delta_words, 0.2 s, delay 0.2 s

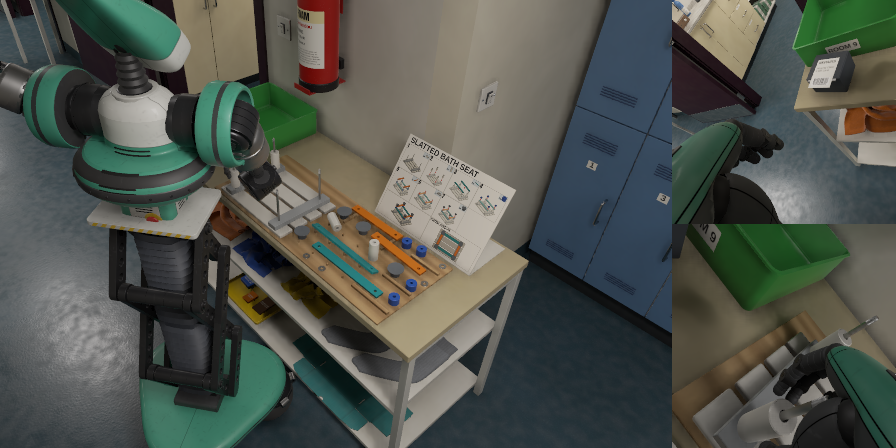R -345 1116 1600, 1 100 -2, 48 2 88, 42, tips 15 18 125, 24 75 125, 6 75 126, -10 40 65, -22 40 58. L -754 889 1510, 0 100 -1, -17 0 -99, 96, tips 15 12 123, 21 -106 124, 4 -106 125, -13 -107 122, -28 -104 102. Base. Camera 1220, 1 65 76, 100 -2 0

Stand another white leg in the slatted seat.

R right 1 up 33 close 1t500499500i500500500m500500500r500500501l500500500 L right 0 B500500500
